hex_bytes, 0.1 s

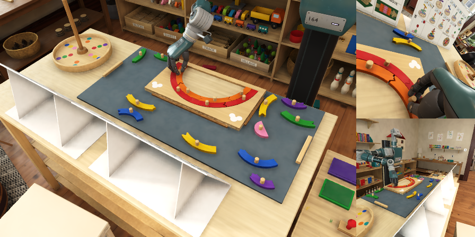R -41 736 961, -2 100 -2, -93 -2 -36, 9, tips 14 33 125, 25 56 126, 7 56 125, -9 41 63, -21 39 58. Base. Camera 780, -4 73 68, 100 6 0

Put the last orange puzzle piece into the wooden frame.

8018017A9800800800D647FF7E78007FF8297FF80081E800800800800800800800800800800
